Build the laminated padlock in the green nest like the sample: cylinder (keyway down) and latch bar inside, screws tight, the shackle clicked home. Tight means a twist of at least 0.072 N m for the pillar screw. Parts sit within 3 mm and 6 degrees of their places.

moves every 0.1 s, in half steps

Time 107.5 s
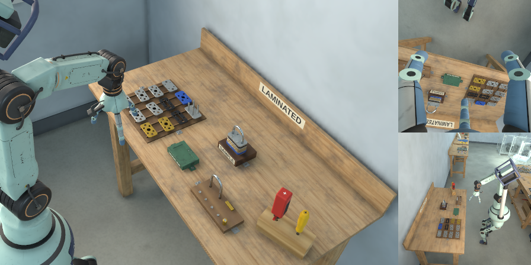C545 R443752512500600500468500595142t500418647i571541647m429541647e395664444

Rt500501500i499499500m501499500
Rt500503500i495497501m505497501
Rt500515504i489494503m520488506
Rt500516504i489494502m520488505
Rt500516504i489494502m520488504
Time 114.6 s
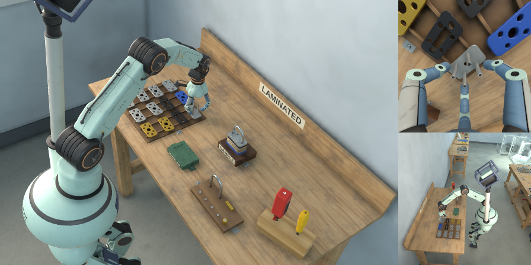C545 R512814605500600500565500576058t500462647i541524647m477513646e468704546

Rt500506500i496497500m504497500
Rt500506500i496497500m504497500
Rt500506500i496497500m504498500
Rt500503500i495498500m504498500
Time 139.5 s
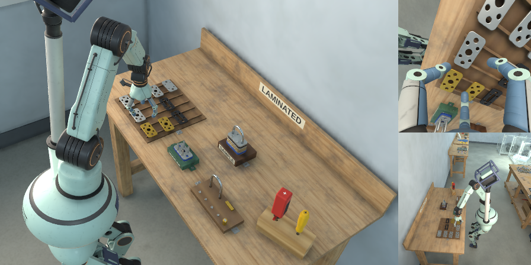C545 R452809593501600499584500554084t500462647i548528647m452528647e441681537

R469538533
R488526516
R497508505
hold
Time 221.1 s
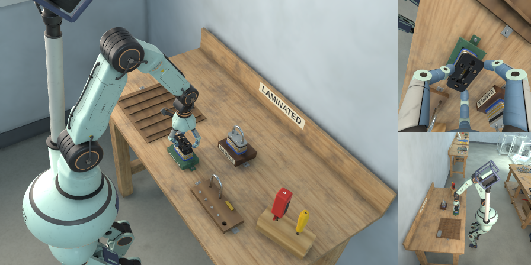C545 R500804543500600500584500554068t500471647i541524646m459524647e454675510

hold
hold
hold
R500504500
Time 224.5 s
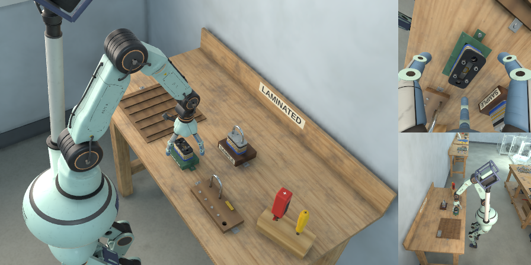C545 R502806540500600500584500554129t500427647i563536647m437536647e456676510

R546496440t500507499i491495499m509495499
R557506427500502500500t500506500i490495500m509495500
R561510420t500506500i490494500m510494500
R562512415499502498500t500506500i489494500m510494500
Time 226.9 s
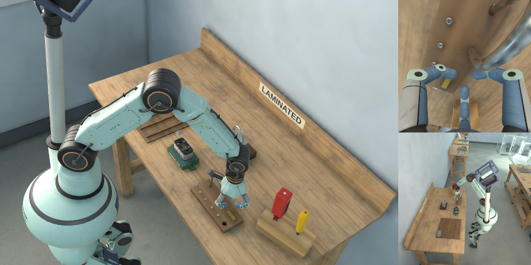C545 R545817480501600501586499551032t500476633i521512633m480512633e483692488

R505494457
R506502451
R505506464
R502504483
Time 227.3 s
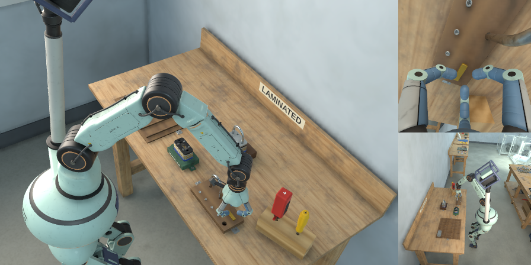C545 R546817471501600501586498551032t500476633i521512633m479512633e484693483

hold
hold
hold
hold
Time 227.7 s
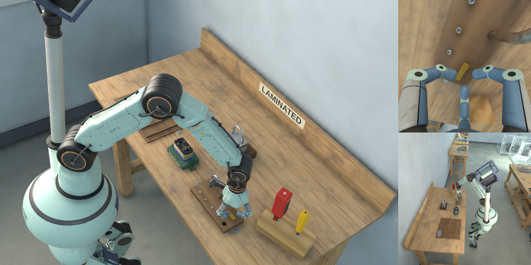C545 R546817470501600501586499551032t500476633i521512633m479512633e484693483

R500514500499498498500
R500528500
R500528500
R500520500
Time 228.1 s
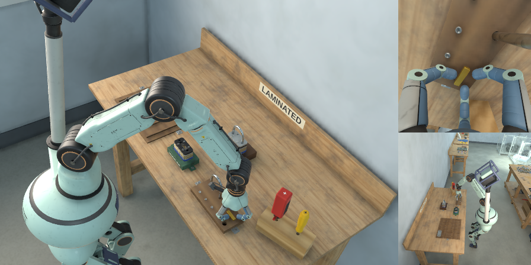C545 R546822470502600501585498552032t500476633i521512633m479512633e486695483

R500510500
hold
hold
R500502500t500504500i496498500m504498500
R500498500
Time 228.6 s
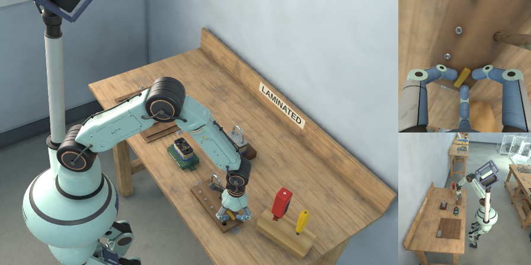C545 R546822470502600501585498552029t500478632i519511632m481511632e486696483

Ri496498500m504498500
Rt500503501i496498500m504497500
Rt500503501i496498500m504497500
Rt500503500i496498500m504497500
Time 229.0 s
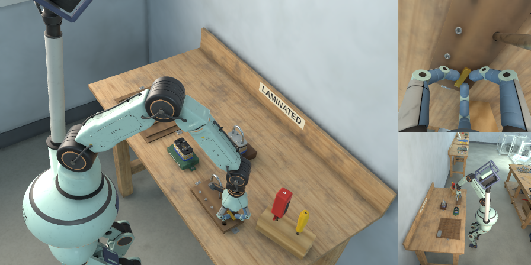C545 R546822470502600501585498552019t500482633i515509632m485508633e486696483

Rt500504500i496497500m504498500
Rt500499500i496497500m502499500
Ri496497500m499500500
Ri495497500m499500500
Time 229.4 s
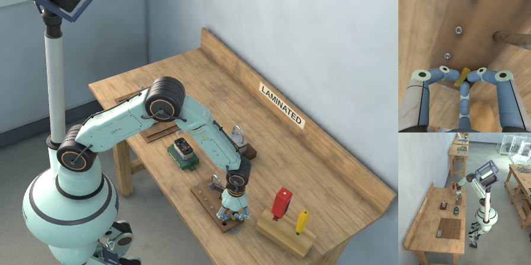C545 R546821470502600501585498552015t500481633i511507633m487508633e486696483

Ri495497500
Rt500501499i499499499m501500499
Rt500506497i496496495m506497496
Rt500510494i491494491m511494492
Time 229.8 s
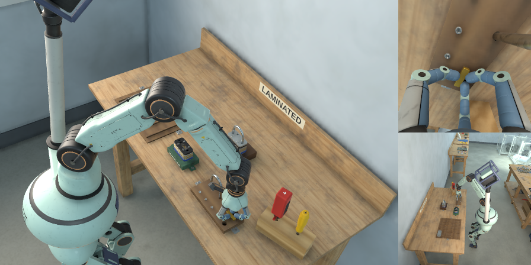C545 R546822470502600501585498552011t500482632i508506632m489507631e486696483

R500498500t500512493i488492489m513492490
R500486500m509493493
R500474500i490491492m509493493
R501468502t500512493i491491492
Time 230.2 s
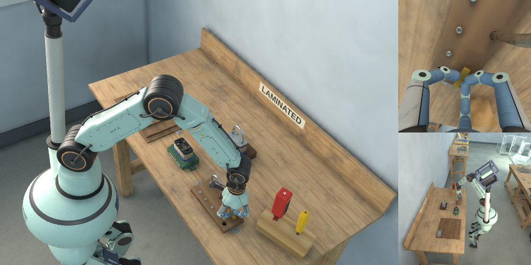C545 R546818470502600501585498552008t500483632i505506630m493506630e484694483

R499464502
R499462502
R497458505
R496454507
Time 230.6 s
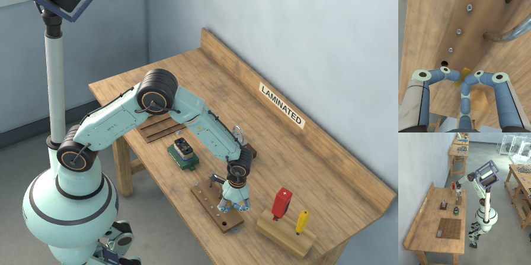C545 R546809471502600501586498552007t500483633i505506631m493506630e480690484

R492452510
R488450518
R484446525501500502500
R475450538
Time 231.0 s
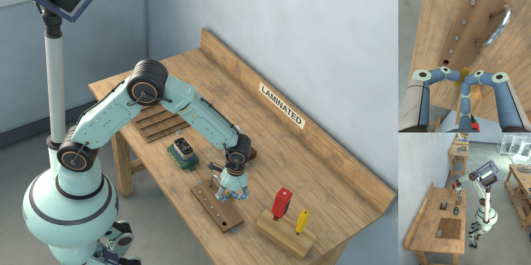C545 R543798476502600501586498552007t500483633i505506631m493506630e474684487

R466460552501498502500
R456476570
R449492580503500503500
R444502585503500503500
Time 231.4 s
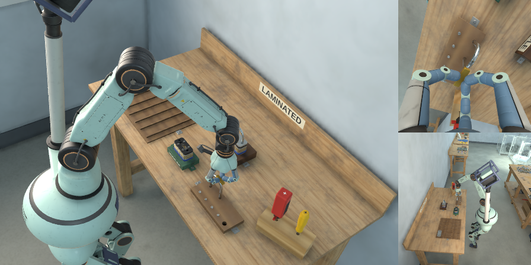C545 R533794491500600502585499552007t500483633i505506631m493506630e465678492

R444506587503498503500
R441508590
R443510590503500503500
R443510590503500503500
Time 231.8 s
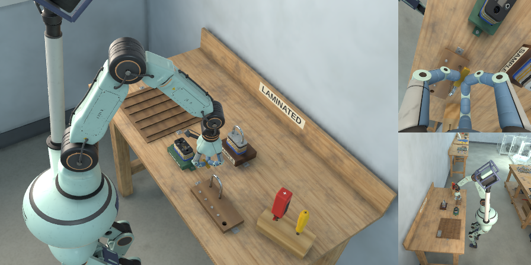C545 R521796511499600503585500553007t500483633i505506631m493506630e458675498

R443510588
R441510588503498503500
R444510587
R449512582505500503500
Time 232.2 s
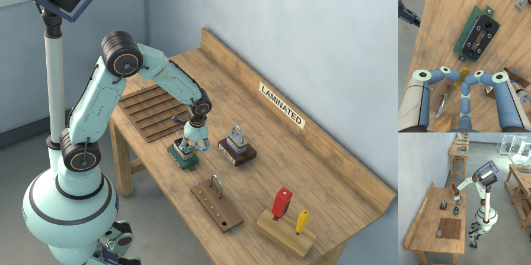C545 R509798530498600504584500554007t500483633i505506631m493506630e454673503

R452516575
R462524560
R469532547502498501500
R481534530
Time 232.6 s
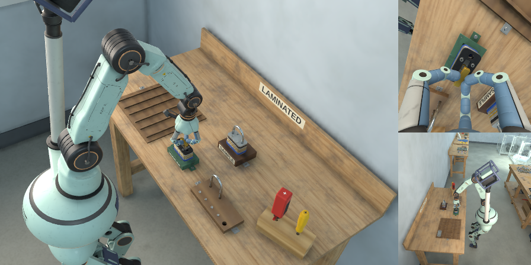C545 R501804543497600505584500554007t500483633i505506631m493506630e454674509

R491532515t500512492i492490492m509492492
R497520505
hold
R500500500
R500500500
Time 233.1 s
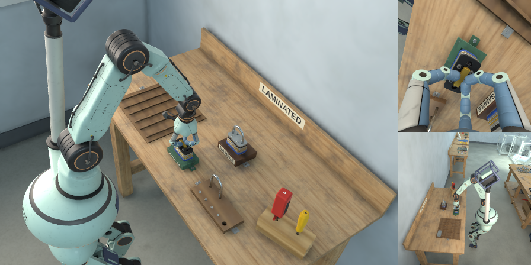C545 R500807544497600505584500554007t500483633i505506631m493506630e457676511

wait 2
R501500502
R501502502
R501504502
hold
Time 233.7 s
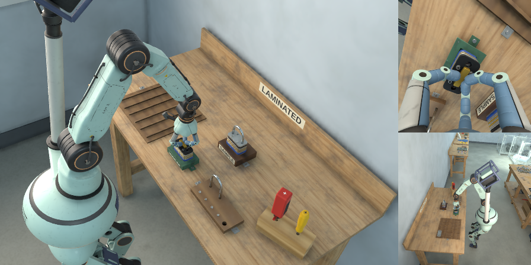C545 R500808544497600505584500554007t500483633i505506631m493506630e457677511

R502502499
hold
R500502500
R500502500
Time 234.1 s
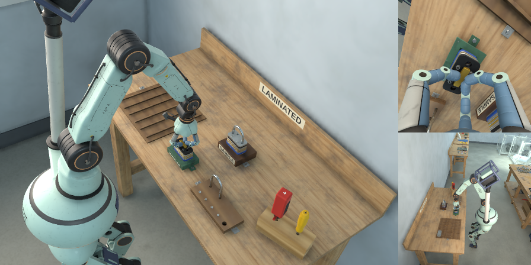C545 R501808544497600505584500554007t500483633i505506631m493506630e458677511

hold
hold
Rt500509494i494493495m507494494
Rt500503498i498497498m502498498
Rt500499500i501500500m499500500
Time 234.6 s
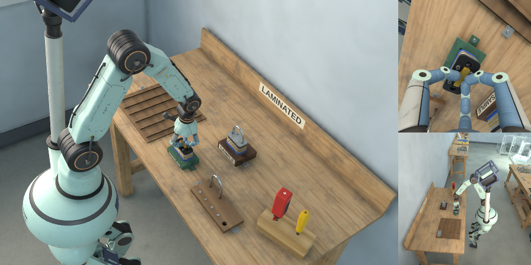C545 R501808544497600505584500554007t500483633i505506631m493507630e458677512

Rt500497500i503502500m497502500
Rt500495500i504503500m496503500
Rt500484500i518509500m484508501
Rt500486502i521509503m482509504
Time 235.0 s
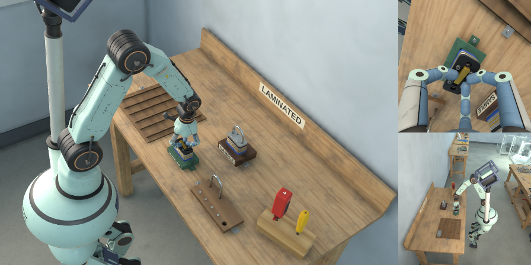C545 R501808544497600505584500554020t500476633i510510631m487510631e458677512

Rt500490501
Rt500497501m489505503
Rm490504503
R500504500501500502500m491504503
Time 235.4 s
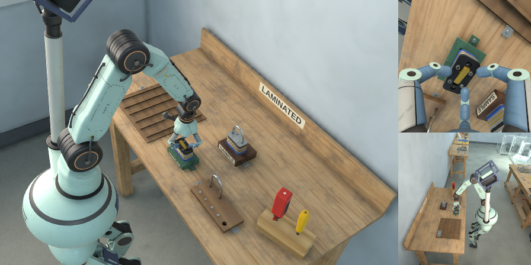C545 R501808544497600505584500554048t500466634i527516634m475515632e457677511

Rt500501500i501500500m491504503
Rm491504504
R500498500495500497500
R498492499488500495500m496502502
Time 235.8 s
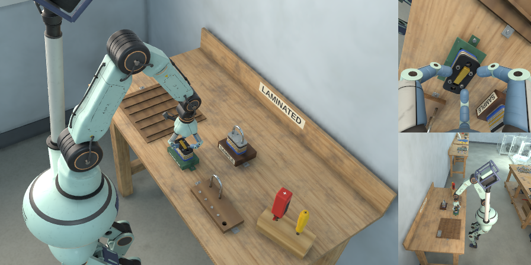C545 R501808544497600505584500554051t500467634i528516634m470517633e457677512

R488492495487500491500
R481494491487500491500m504498499
R477498490490500492500
R478502489493500496500m504498499
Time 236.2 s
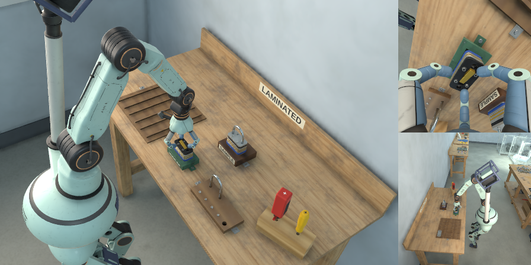C545 R497807542503600495584500554052t500467634i528516634m469517635e453675512

R488504493
R495506497
hold
hold
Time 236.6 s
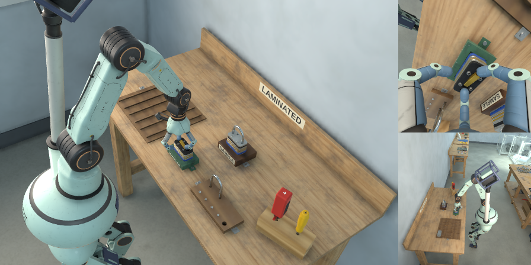C545 R495808541504600494584500554050t500467634i528516634m471516634e453675512

hold
R501502498
R505502495
R505502495
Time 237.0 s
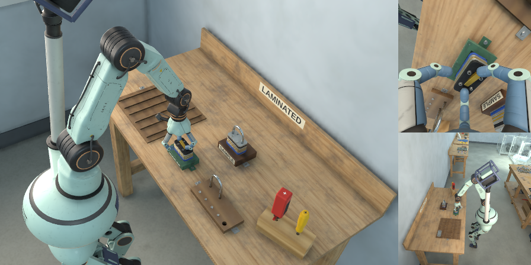C545 R496808541504600494584500554050t500467634i528516634m471516634e453675512

R505500495
R503500495
R503500495
R500498500
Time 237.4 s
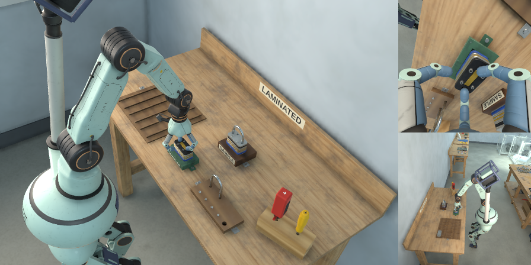C545 R497808540504600494584500554050t500467634i528516634m471516634e454675512

R499496502
R497492505
R497488503
R499490502
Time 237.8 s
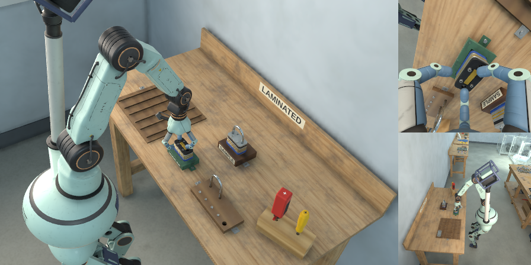C545 R496806540504600494584500554050t500467634i528516634m471516634e452674511

R500496500
hold
hold
hold
R497490519t500496506i508505511m492505511
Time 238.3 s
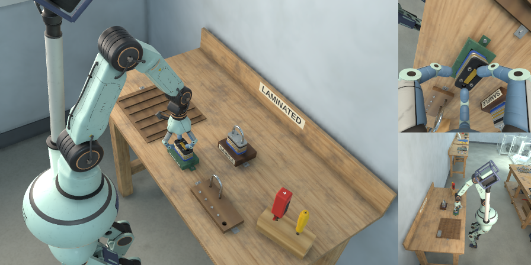C545 R496805541504600494584500554050t500467634i529516634m471517634e452674511

R493482543t500487512i509505511
R489488567i510506510m490506510
R487498584
R486504595502500501500i503502502
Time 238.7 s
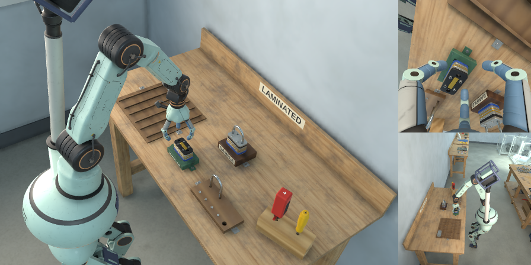C545 R494803556504600493584500554076t500455647i540523646m460523646e452675516

R485508601
R484510604502500501500t500499500
R484510604502500501500
R485508605505500503500
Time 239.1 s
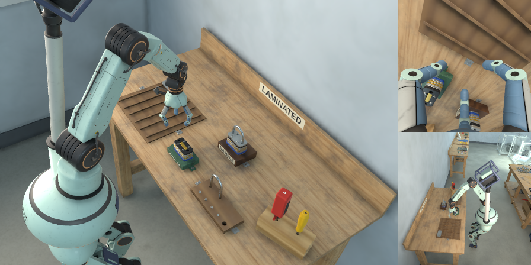C545 R491805579503600494584501554078t500454647i540524646m459523646e454681528

R483508606
R483510606
R485510607502500501500
R485510605504500501500
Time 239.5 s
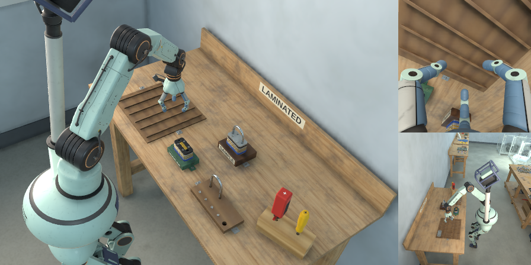C545 R488807602502600496584501554078t500454647i540524646m459523646e455690541

R485510605504500501500
R485510605
R484510604504500501500
R484510604
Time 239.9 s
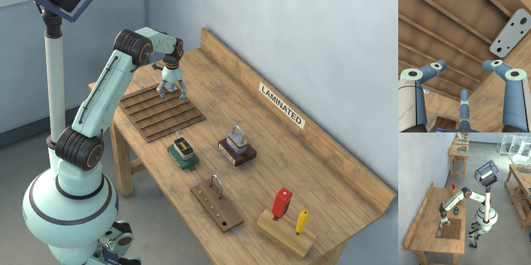C545 R485809625501600498584500554078t500454647i540524646m459523646e454703554

R484510604504498501500
R485512599
R489514590502500501500
R492518572
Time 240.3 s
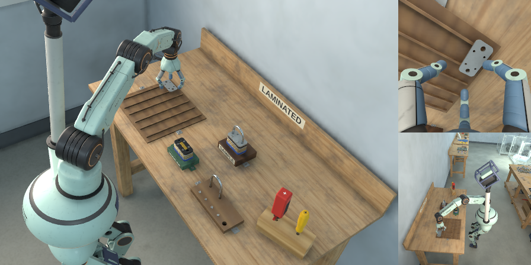C545 R482812645500600498584501554078t500454647i540524646m459523646e452721567

R492520554
R495512528504500499500
hold
R502500501
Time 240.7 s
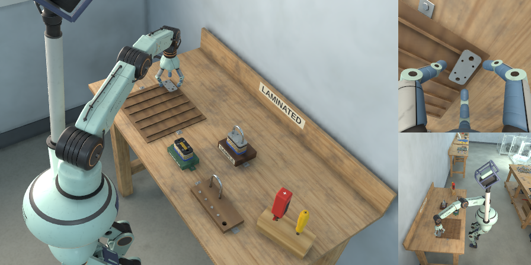C545 R481814650500600500584500554078t500454647i540524646m459523646e451731572

hold
hold
hold
Rt500509500i508505500m492505500
hold
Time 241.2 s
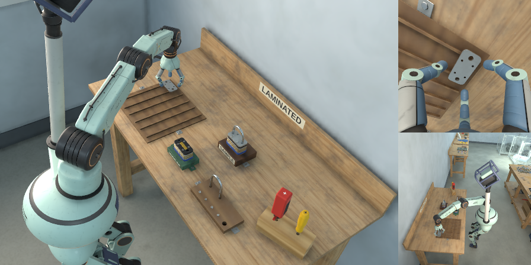C545 R481815651500600500584500554080t500458647i544525647m456525647e451731572

Ri507504500
hold
hold
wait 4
R500514500
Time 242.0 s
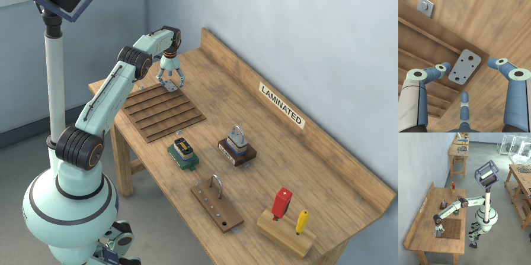C545 R481815651500600500584500554084t500462647i548528646m452528646e451731571

R498528501
R498532501
R501524502
R502512499
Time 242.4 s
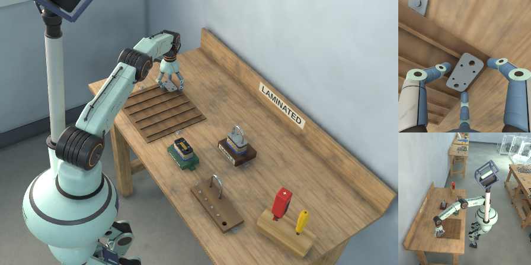C545 R481820651500600500584500554084t500462647i548528646m452528646e452734572

R500504500
hold
hold
Rt500507500i493496500m507496500
hold
